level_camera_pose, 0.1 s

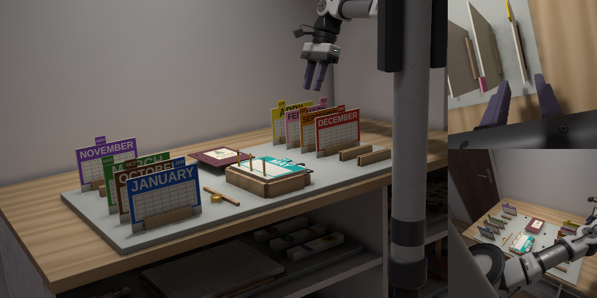R 232 255 1589, -32 93 -19, -52 0 85, 33. Base. Camera 418, -2 26 97, 100 8 0
R558564647468593481448500585033 B500500500

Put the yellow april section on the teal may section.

R556569646468593480448500585030
